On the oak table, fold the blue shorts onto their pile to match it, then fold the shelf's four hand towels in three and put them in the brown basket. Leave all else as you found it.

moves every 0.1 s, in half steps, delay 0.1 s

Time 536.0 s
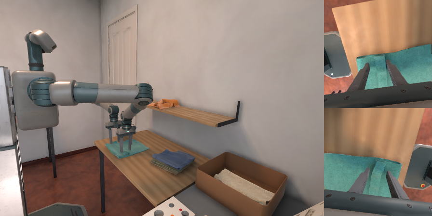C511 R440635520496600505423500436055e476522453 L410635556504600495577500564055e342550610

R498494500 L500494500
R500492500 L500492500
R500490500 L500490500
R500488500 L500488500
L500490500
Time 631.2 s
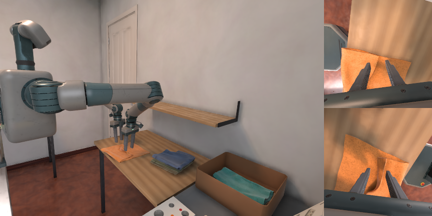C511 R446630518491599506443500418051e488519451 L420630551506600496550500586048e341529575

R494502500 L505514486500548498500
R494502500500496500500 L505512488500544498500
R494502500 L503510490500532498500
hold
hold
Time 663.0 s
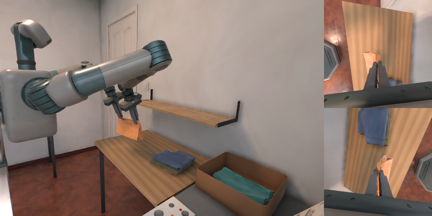C511 R466574496521592533435538434007e496480410 L432574529527593526565462566005e353488567

L506500498502500502500 B531475446
B535471437
R500496496502500500500 B539468431
L498496494502500500504 B541465427
R498496496 L498498496 B541464425
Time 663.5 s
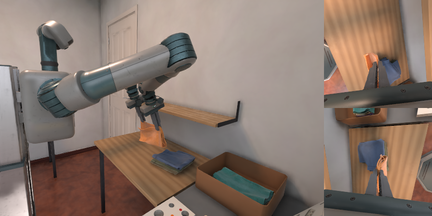C511 R504575469527592528422538450007e512480380 L478575509531593520578463550005e405488563

R498498496 B541465425
B539467429
B536470435
B531474444
B526479454
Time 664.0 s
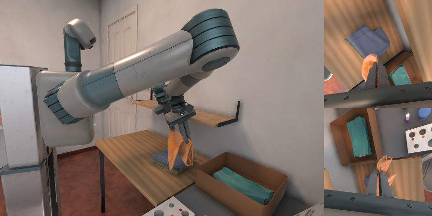C511 R538575426533592520412538472007e523480338 L524575471535593512589463528005e469488543

B519484466
B512490479
B505497491
hold
hold
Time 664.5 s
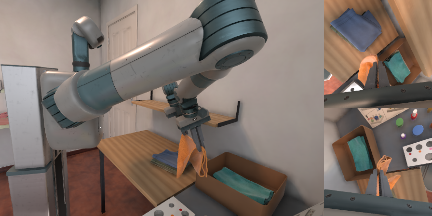C511 R547575410535592517410538480007e524480320 L537575456536593509591463520005e493488530

hold
hold
hold
L498498500
hold
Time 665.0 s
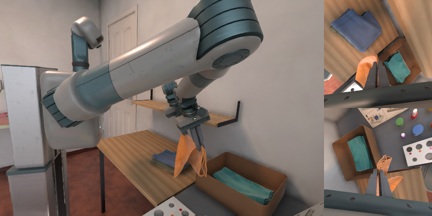C511 R547575410535592517410538480007e524480320 L537575456537593508591463520005e493488530

hold
hold
hold
hold
hold
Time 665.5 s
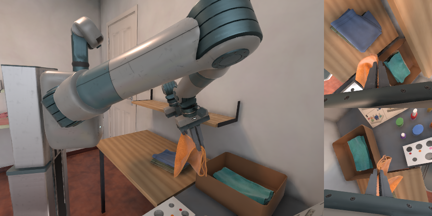C511 R547575410535592517410538480007e524480320 L536575456537593508591462520005e493488530

hold
hold
hold
hold
hold
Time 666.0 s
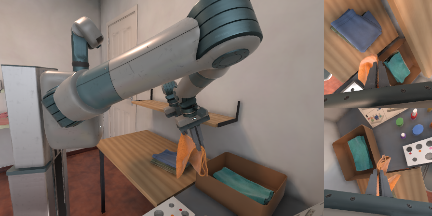C511 R547575410535592517410538480007e524480320 L536575456537593508591462520005e493488530

hold
hold
hold
hold
hold
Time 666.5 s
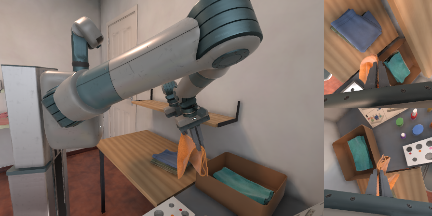C511 R547575410535592517410538480007e524480320 L536575456537593508591462520005e493488530

hold
hold
hold
hold
hold
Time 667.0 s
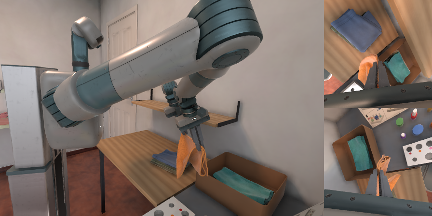C511 R547575410535592517410538480007e524480320 L536575456537593508591462520005e493488530

hold
hold
hold
hold
hold
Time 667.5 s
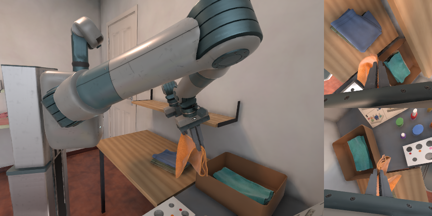C511 R547575410535592517410538480007e524480320 L536575456537593508591462520005e493488530

hold
hold
hold
R525498492502494494500 L515498489502494494500
R555496482503488490500 L532496476503488490500
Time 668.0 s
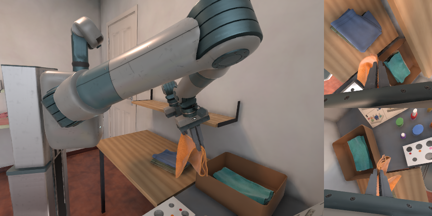C511 R547575410535592517410538480007e524480320 L536575456537593508590462520005e493488530

R576496474505482486500 L546496467507482485500
R584496472507482483500 L551496462507480483500
R586496476507480481500 L554498464507480481500
R585496480507480481500e487528459 L554496468507480481500
R585494482507480481500 L554496470507480481500
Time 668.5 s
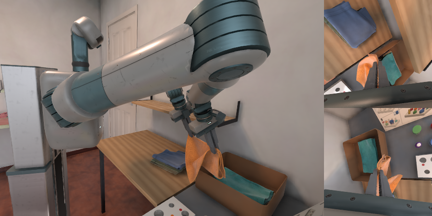C511 R563575405541587526417548470007e521486311 L547574449544588517583453530005e499488518

R585494484507480481500e491540465 L554494472507480481500
R585494484507482481500e495554462 L556496472507480481500
R585496486509482481500 L558496472509482481500
R587496486509482479500 L560498474511482481500
R587496490511482479500 L560498476511482481500
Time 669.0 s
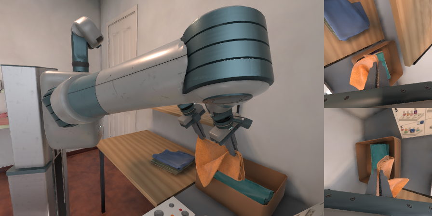C511 R582574402547581536428559462007e519494303 L559574443551581529572441538005e504490502

R586496492513484479500 L561498478511482479500
R586496494513484479500 L563498479513484481500e516520415
R586498494513484479500 L565500479513484481500e514522411
R582498494511486481500 L563500481513484481500
R558498496509490485500 L543500489509488485500
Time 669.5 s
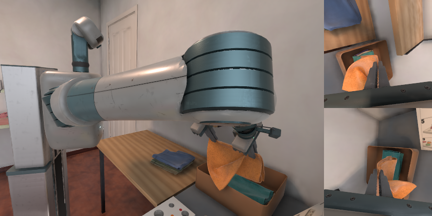C511 R600574400552571548442571459007e519501300 L573575438556571542558430541005e508493485

R530496500
L504496502
L496496502
hold
hold
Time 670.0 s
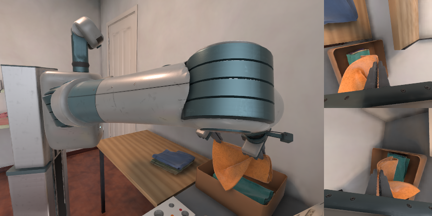C511 R606574399554566552447574460007e520503300 L577575437558567547553426541005e509495478

hold
hold
hold
hold
hold
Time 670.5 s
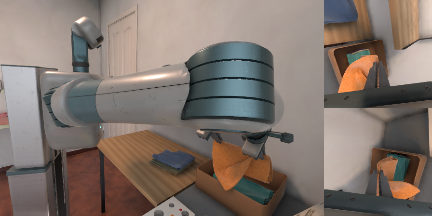C511 R606574399554567552447574460007e520503300 L577575436558567547553426541005e509495478

hold
hold
hold
hold
hold
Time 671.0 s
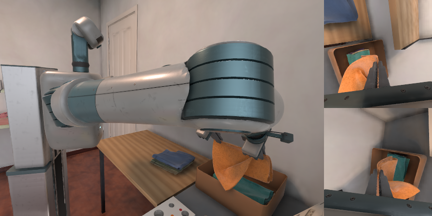C511 R606574399554567552447574460007e520503300 L577575436558567547553426541005e509495478

hold
hold
hold
hold
hold
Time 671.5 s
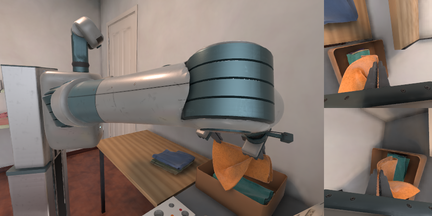C511 R606574399554567552447574460007e520503300 L577575436558567547553426541005e509495478

hold
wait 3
R478474502496502502500 L484472505496504502500
R460450503494506506500e490458501 L471448510492508507500
R444430504491510511500e486446501 L457430515491510511500
R436430507489510513500e486444503 L451428518491512513500
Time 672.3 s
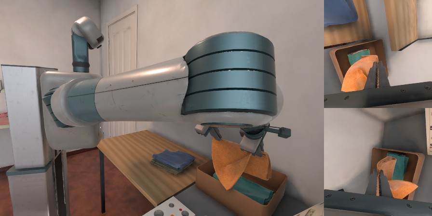C511 R603570399553569550444573460007e519501300 L575570437558569543556428541005e508493481

R434438507489510513500e488450507 L451438518491512513500
R432450505491512513500 L453448517489512513500
R430458505491514515500 L451456518491514513500
R426464505493518515500 L449464520493516515500
R424466508493518517500 L445466520493518515500
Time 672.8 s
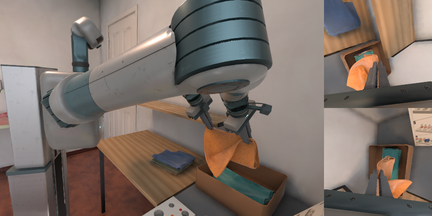C511 R589558400550576541434564461007e515490300 L565558441555577533566436539005e503483495

R421470510493520517500 L445470522493520517500
R419472510493520517500e496452524 L443472522493520517500
R417474510493520515500 L443474522495520516500
R413478510493520515500 L441476522495518514500
R409480511493520517500 L439480522495520514500
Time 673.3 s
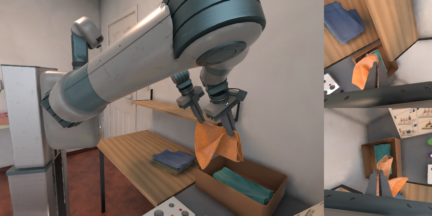C511 R573553402547583530423555468007e513481303 L554553445550584522578446532004e498478509

R407484511493520517500 L440482524493520517500e470492562
R405486513493520517500 L438486527493520517500
R401490515493518517500e497450542 L436490529493518517500
R403492515493518515500 L438494529495518514500
R430496509495514510500 L455496519497512510500
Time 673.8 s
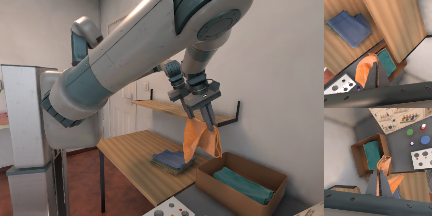C511 R553550405541589520413545478007e512472309 L541550450543590511587456522004e491476522

R460498505 L475496510
R486500501498502504500 L490498503
L496500500500502502500
hold
hold
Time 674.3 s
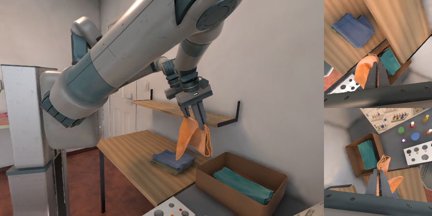C511 R547550406538591517411541481007e512467312 L537550452540591508589459519004e489476528

hold
hold
hold
R498498502500502502500 L498498502
hold
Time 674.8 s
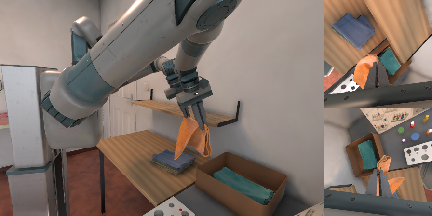C511 R547550406538591517411541481007e512467312 L537549452540591508589459519004e489477528

hold
hold
hold
hold
hold
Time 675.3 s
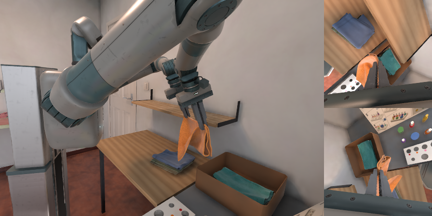C511 R547550406538591517411541482007e512467313 L537549452540591508589459519004e489477528

hold
hold
hold
hold
hold
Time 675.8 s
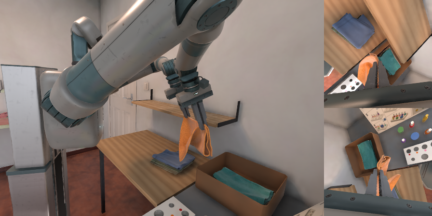C511 R547550406538591517411541482007e512467313 L537549452540591508589459519004e489477528

hold
hold
hold
hold
hold
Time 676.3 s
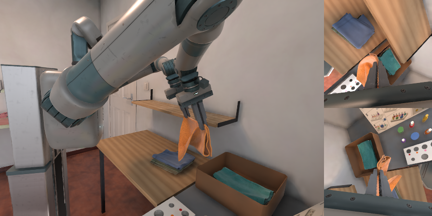C511 R547550406538591517411541482007e512467313 L537549452540591508589459519004e489477528

hold
hold
hold
hold
hold
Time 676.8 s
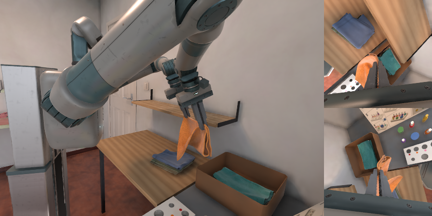C511 R547550406538591517411541482007e512467313 L537549452540591508589459519004e489477528

hold
hold
hold
hold
B499501502
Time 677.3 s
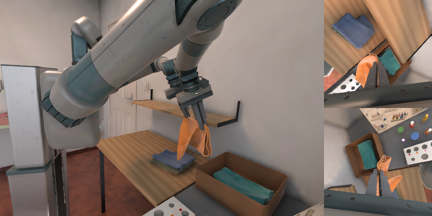C511 R547550406538591517411541482007e512467313 L537549452540591508589459519004e489477528

B494504510
B485509523
B476514537
R486492507498500498500 B468518549
B462521559
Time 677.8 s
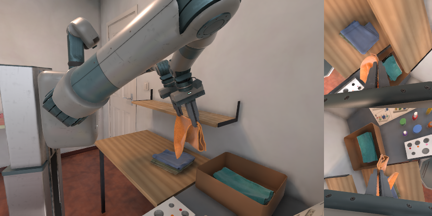C511 R539550420536591521412541474007e512467322 L526550465539591512588460526004e474476535

R496496500 B457524567
B454525572
B452526574
B453525574
B455524570
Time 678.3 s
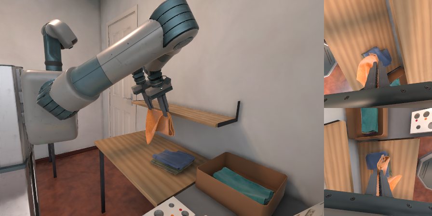C511 R506549461530591529422541452007e506467357 L481550501535591521578460548005e416477555

B459523564
R500500498500498500500 B464520556
B471516546
B479512533
L504500498 B488507519
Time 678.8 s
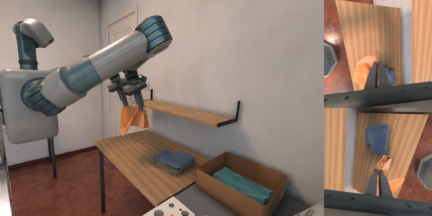C511 R472549486524591534434541437007e493467387 L439549520530591528566459563005e361477559

hold
hold
R504500496
hold
hold
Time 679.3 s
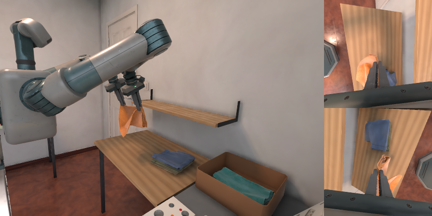C511 R470550488522591535435540435007e491467391 L436550522529592528565460564005e353477558

hold
hold
hold
hold
hold
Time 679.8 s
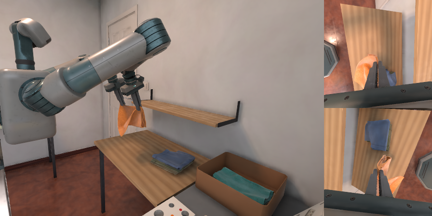C511 R469549488522591535435541435007e491467391 L436550522529591528565460564005e353477558

hold
hold
hold
hold
hold
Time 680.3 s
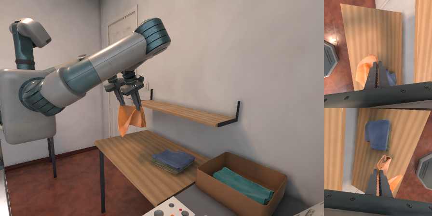C511 R469549488522591535435541435007e491467391 L436550522529591528565459564005e353477558

hold
hold
hold
hold
hold
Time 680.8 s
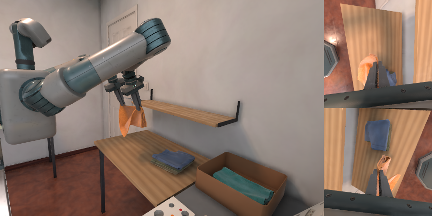C511 R469549488522591535435541435007e491467391 L436550522529591528565459564005e353477558

hold
hold
hold
hold
hold
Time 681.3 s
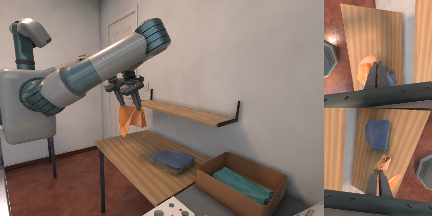C511 R469549488522591535435541435007e491467391 L436550522529591528565459564005e353477558

hold
hold
hold
hold
hold
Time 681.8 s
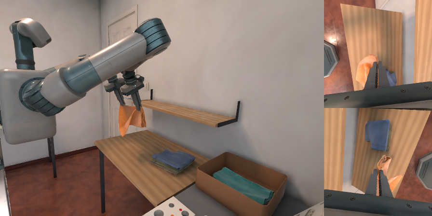C511 R469549488522591535435541435007e491467391 L436550522529591528565459564005e353477558

hold
hold
hold
hold
hold
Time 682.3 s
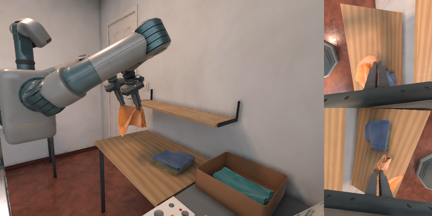C511 R469549488522591535435541435007e491467391 L436550522529591528565459564005e353477558

hold
hold
hold
R476526500498500502500 L478526502498502502500
R458556501494502504500 L462556505494502504500
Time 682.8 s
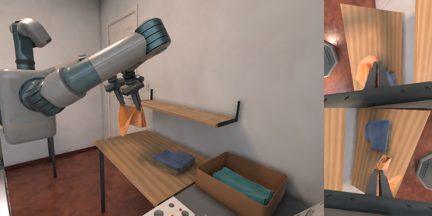C511 R469550488522591535435541435007e491467391 L436550522529591528565460564005e353477558

R444578506492504507500 L451580510490504507500
R445584510491504509500e504520578 L453586513490504507500
R451584510491504509500 L457584515491506509500
R457582509491504511500 L463582515491506509500
R465580513493506511500 L469580516491504509500
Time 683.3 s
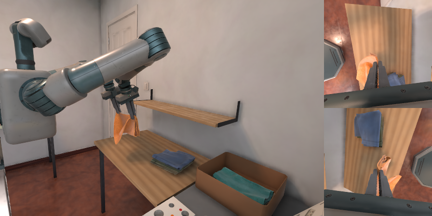C511 R459566490519594529432534435007e492470404 L427566524525594522569466564005e349486565

R471578516493506511500 L475580518489504509500e478556526
R479578520491504509500 L482580523489504509500
R484578523491504511500 L486578527489504509500
R490578527491504511500e506550556 L492578531489504509500
R496576528491504511500e506554552 L500576532489504509500
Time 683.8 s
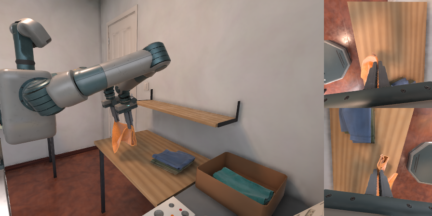C511 R454583494513597522427524436007e493479418 L423583529519597514573476564004e345498570

R500572528491504511500e505552546 L506572532491504511500
R504568526491502511500e505554540 L510568531491504511500
R510560523491502511500e506550530 L514560527491504509500
R514554521493502511500e506548524 L516554525491502509500
R518548523493500511500e505544520 L520548523490500507500
